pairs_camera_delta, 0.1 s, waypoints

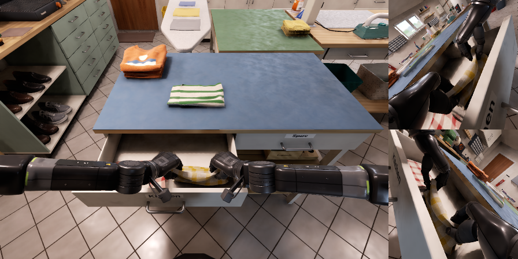R 81 161 675, -12 55 83, -59 -71 38, 1, tips 20 39 125, 21 57 127, 4 53 126, -13 48 122, -27 49 109. L -70 162 675, 11 55 83, -59 71 -39, 0, tips 20 -44 123, 20 -61 126, 4 -57 125, -13 -52 122, -28 -53 109. Base. Head 0 46. Camera 1386, 0 -67 -74

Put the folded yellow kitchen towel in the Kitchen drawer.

R: position x=+2 y=+10 z=+2 rotation rx=-2.8 ry=+1.5 rz=-2.3 grip=-1 thumb thumb_x=-3 thumb_y=+18 thumb_z=-7 index index_x=-1 index_y=-15 index_z=-6 middle middle_x=+1 middle_y=-5 middle_z=-2 ring ring_x=+0 ring_y=+0 ring_z=-1 little little_x=-1 little_y=+0 little_z=+0 | L: position x=-2 y=+9 z=+4 rotation rx=-2.7 ry=-1.2 rz=+2.0 grip=-1 thumb thumb_x=-3 thumb_y=-10 thumb_z=-4 index index_x=+0 index_y=+12 index_z=-4 middle middle_x=+0 middle_y=+4 middle_z=-2 ring ring_x=+0 ring_y=+0 ring_z=+0 | base forward=+0 left=+0 turn_left=+0.0 | head pan=-0.2 tilt=-0.2
